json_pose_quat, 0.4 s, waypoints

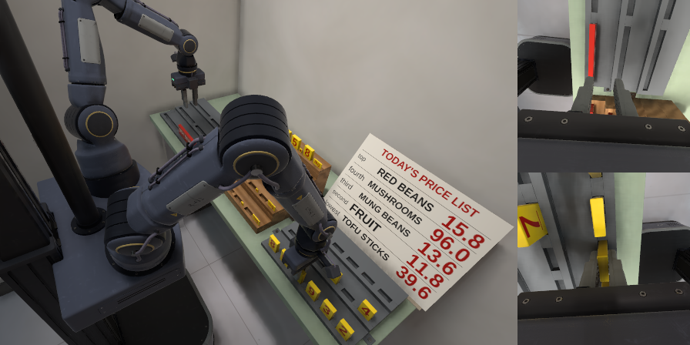R 389 -384 14, 0 0 -100, -100 -1 0, 11. L 409 329 156, 0 0 -100, 100 1 0, 27. Base. Camera 26 -630 737, 45 59 -67, 83 -55 8
{"right": {"position": [0.389, -0.384, 0.014], "rotation": [0.000, 0.712, -0.702, 0.001], "gripper": 0.011}, "left": {"position": [0.409, 0.329, 0.156], "rotation": [0.001, 0.703, 0.711, -0.001], "gripper": 0.027}, "base": [0.000, 0.000, 0.000]}

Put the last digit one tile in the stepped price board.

{"right": {"position": [0.396, -0.366, 0.083], "rotation": [0.001, 0.709, -0.705, -0.001], "gripper": 0.000}, "left": {"rotation": [0.000, 0.704, 0.710, 0.000]}}
